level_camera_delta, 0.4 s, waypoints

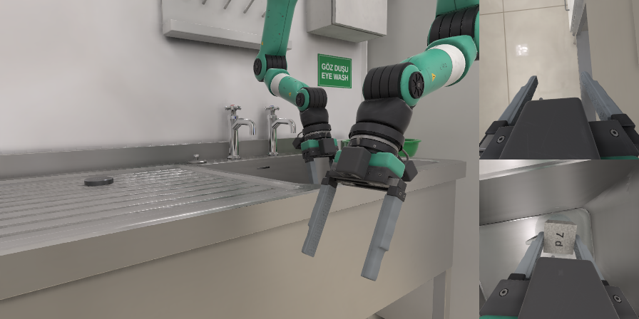R 207 175 786, 11 96 -26, -93 1 -36, 50. L 119 167 404, -39 88 -28, -59 0 81, 80. Base. Camera 400, 0 10 99, 100 2 0

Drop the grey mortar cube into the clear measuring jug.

R497581497516500507490 L500500500 B500500500
